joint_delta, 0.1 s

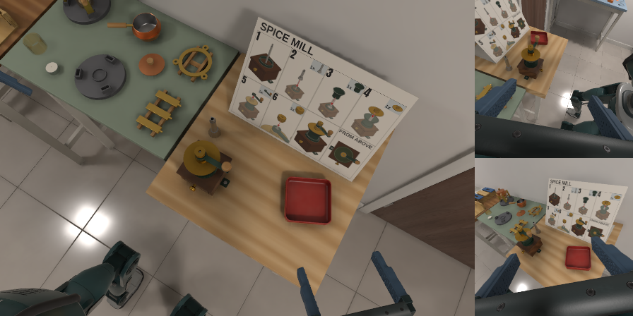R joints 67 88 -40 105 -55 62 -29, 463 -341 391, 59 64 -50, 73 -68 -1, 110. L joints 3 80 32 116 -45 85 -39, 343 288 373, 22 -78 -58, -97 -26 -2, 110. Torso joints 422. Base. Camera 372 -213 927, 26 19 -95, 58 -82 0

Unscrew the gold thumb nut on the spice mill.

B514467510
